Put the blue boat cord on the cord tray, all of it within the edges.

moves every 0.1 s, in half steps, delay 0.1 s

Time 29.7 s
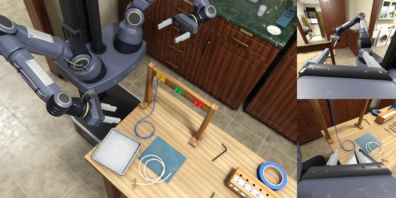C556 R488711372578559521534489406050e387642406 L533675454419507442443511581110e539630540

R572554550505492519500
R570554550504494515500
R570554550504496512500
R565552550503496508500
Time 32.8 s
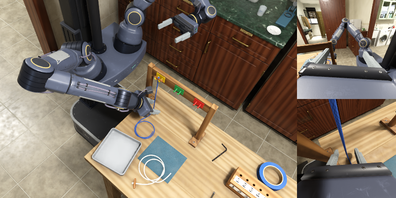C556 R528737399565570530542500409044e422656373 L533675454419507442443511581110e539629540

R498498501500500500463
hold
hold
hold
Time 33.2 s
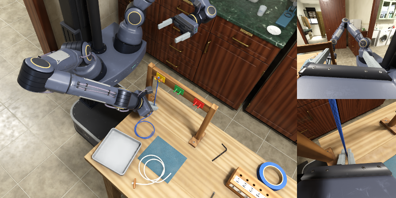C556 R527736399565570530542500409003e422655373 L533675454419507442443511581110e539629540

hold
hold
R491486492
R481472479e461508503
R472458468e445510508
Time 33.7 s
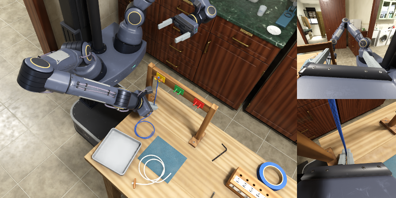C556 R526734398565570530542500409003e418656374 L534675454419507442443511581110e539629540

R469448464e444502516
R470430465e449486525
R473414473e456476532
R482402481e467470536
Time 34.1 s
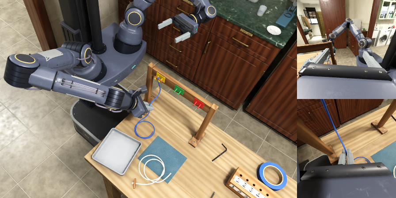C556 R520721390565570530541500409003e407653380 L533674454419507442443511581110e539629540

R490398490e478468537
R492398493e487468536
R493398495e493464539
R496396498500500497500e498464537
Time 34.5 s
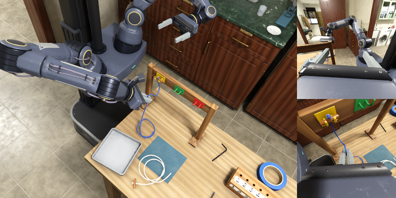C556 R517699387565570530541500409003e403645388 L533675454419507442443511581110e539630540

R500394503e501470530
R505396506502500496500e506476523
R509394511503500495500e510480520
R511396517504500492500
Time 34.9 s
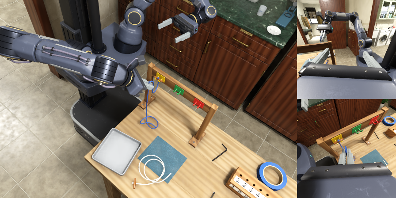C556 R518676388567568530541500409003e404639395 L533675454419507442443511581110e539630540

R515398522504500492500
R515402519504502492500
R512404516502506493500e516480518
R509410511502512496500
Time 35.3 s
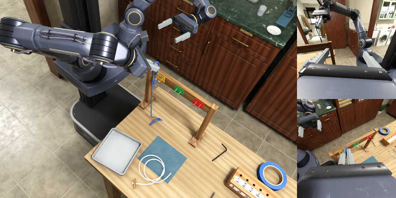C556 R521654391571563531540500408003e408634399 L533675454419507442443511581110e539630540

R505418506502516496500
R500422500500520497500
R495426491499522498500e513476539
R487436480500524500500e506484531
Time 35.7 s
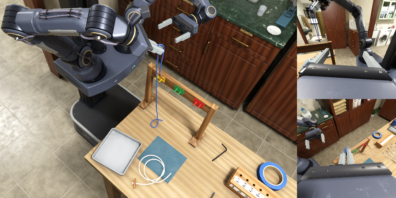C556 R522636392576562521528500404003e411628408 L533675454419507442443511581110e539630540

R478446466500528500500e500488526
R468458454500530500500e493496513
R462466446500530500500e488502504
R459470441500530500500e488504501
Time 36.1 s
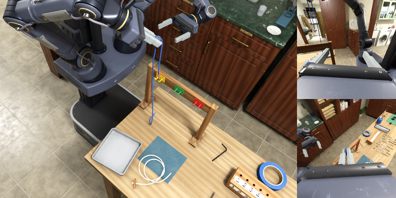C556 R517625383578562505507500400003e409627411 L534675454419507442443511581110e539630540

R459472438500530500500e492502503
R460472440500530500500
R457472439500530500500
R457472439499530498500
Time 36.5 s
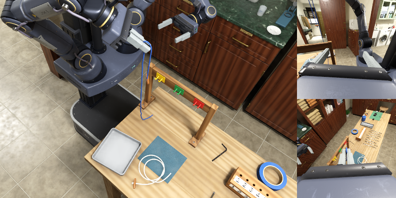C556 R508619369578562487484500401003e409627413 L533675454419507442443511581110e539630540

R457472439497530500500
R461468447500528500500
R464464452500528500500
R472462461499526498500
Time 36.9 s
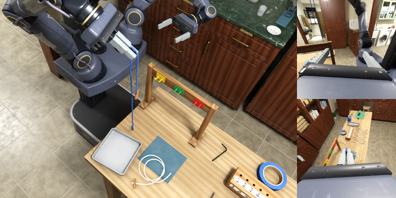C556 R500613358574562472465500406003e411625416 L533675454419507442443511581110e539630540

R474456467498524497500e565470556
R479450476496522495500e574474551
R484446482496520495500
R488458484498516497500
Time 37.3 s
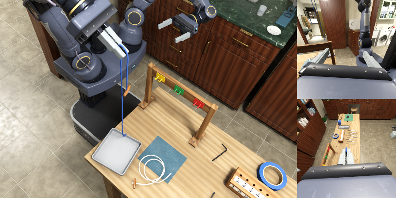C556 R494603350568559457447500415003e427619427 L533675454419507442443511581110e539630540

R491470489498512497500
R495480497
hold
hold
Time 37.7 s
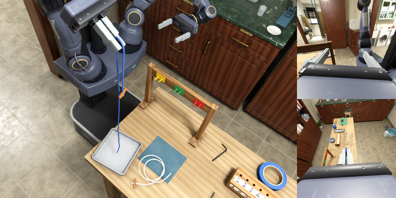C556 R493597348566558452441500419003e432619427 L533675454419507442443511581110e539630540

hold
hold
hold
R497500502
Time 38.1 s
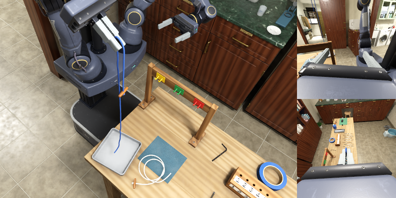C556 R493597348566558452441500419003e432619427 L533675454419507442443511581110e539630540

R495500504
hold
hold
hold
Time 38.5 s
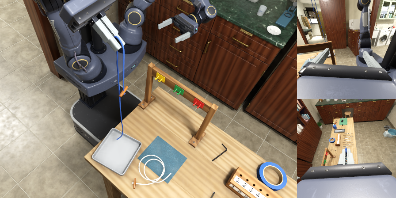C556 R493597348566557452441500419003e431619427 L533675454419507442443511581110e539630540

hold
hold
hold
hold
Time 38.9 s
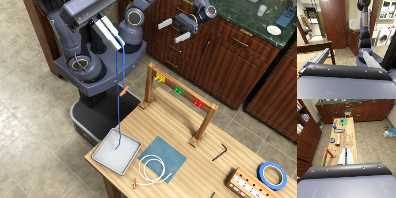C556 R493597348566558452441500419003e431619427 L533675454419507442443511581110e539630540

hold
hold
hold
hold
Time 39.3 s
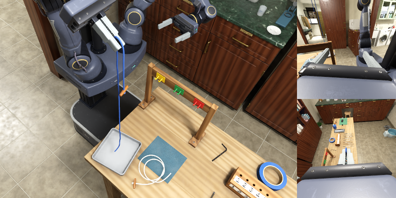C556 R493597348566558452441500419003e431619427 L533675454419507442443511581110e539630540

hold
hold
hold
hold
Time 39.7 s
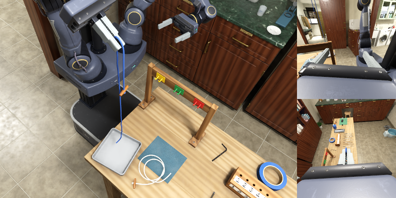C556 R493597348566558452441500419003e431619427 L533675454419507442443511581110e539630540

hold
hold
hold
hold
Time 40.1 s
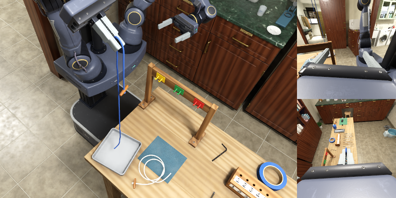C556 R493597348566558452441500419003e431619427 L533675454419507442443511581110e539630540

hold
hold
hold
hold
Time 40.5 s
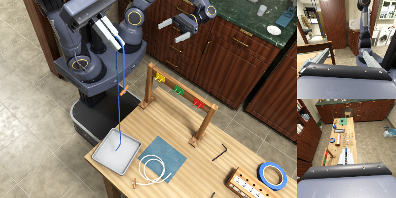C556 R493597348566558452441500419003e431619427 L533675454419507442443511581110e539630540

hold
hold
hold
hold
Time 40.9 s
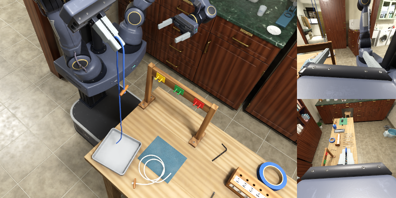C556 R493597348566558452441500419003e431619427 L533675454419507442443511581110e539630540

hold
hold
hold
hold
